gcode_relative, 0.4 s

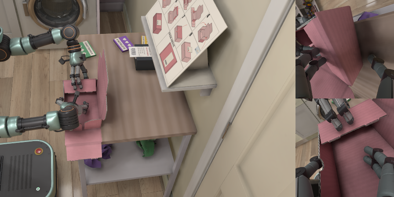R 380 -14 838, 6 80 -59, 93 -26 -26, 82, tips 0 -50 146, 12 49 147, -12 49 146. L 427 83 850, 14 -64 -76, 37 74 -56, 98, tips 0 60 146, 12 -61 146, -12 -49 146. Base. Camera 421 -941 1967, 20 62 -76, 98 -19 10

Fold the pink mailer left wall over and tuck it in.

T1 G91 G1 X0.0 Y0.0 Z0.0 A0.0 B0.0 C0.0 S90.4
T1 M100 (thumb) 0.0 -1.6 -0.2
T2 G91 G1 X-11.4 Y-1.9 Z-2.2 A4.3 B15.7 C10.5 S85.2
T2 M100 (thumb) 0.0 -8.1 0.4
T2 M100 (index) 0.0 6.4 0.7
T2 M100 (middle) 0.0 1.6 -0.2
